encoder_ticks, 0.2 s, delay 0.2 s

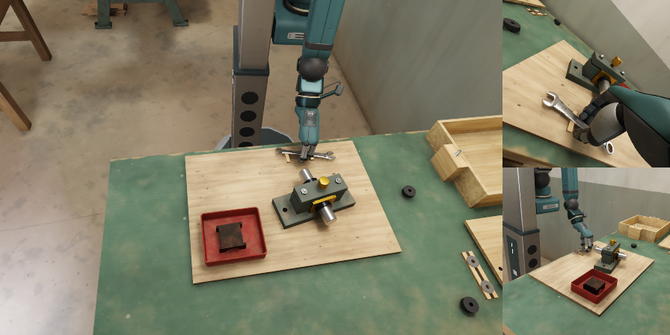R joints 95 36 135 -29 2, 40 -434 27, 2 -1 -100, -11 -99 1, 18, tips 15 30 125, 21 63 126, 4 64 126. Torso joints 694. Base. Camera -180 -971 725, 8 57 -82, 100 -4 7
3126,2459,3590,1719,2068,18,15,30,125,21,63,126,4,64,126,694,0,0,2048

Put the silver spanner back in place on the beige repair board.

3125,2460,3589,1718,2069,0,15,36,125,21,56,125,4,56,126,694,0,0,2048
